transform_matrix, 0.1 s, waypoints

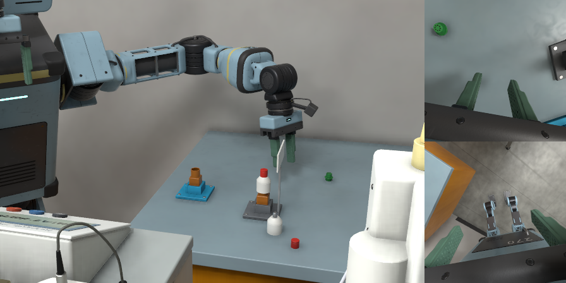R 299 0 336, 0 0 -100, 0 -100 0, 110. L 408 638 70, 15 1 -99, 16 -99 1, 43. Base. Camera 1337 -179 561, -79 51 -34, 54 84 -1
right matrix: 1.000 0.001 0.001 0.299 0.001 -1.000 0.001 0.000 0.001 -0.001 -1.000 0.336; gripper: 0.110
left matrix: 0.976 0.158 0.152 0.408 0.158 -0.987 0.012 0.638 0.152 0.012 -0.988 0.070; gripper: 0.043
base: 0.000 0.000 0.000

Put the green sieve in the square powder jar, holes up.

right matrix: 1.000 0.001 0.001 0.299 0.001 -1.000 0.000 0.000 0.001 0.000 -1.000 0.336
left matrix: 0.912 0.368 0.181 0.428 0.361 -0.930 0.076 0.688 0.196 -0.004 -0.981 0.059
